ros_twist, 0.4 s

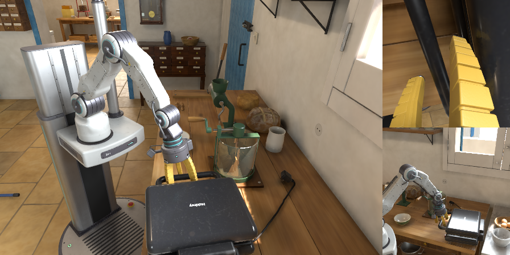R 529 69 78, 24 3 -97, 78 -61 17, 69. Camera 993 -407 672, -58 65 -49, 74 67 2

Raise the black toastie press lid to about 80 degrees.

twist: {linear: {x: 0.015, y: 0.002, z: -0.057}, angular: {x: 0.00, y: 0.01, z: 0.00}}
gripper: {position: 0.028}
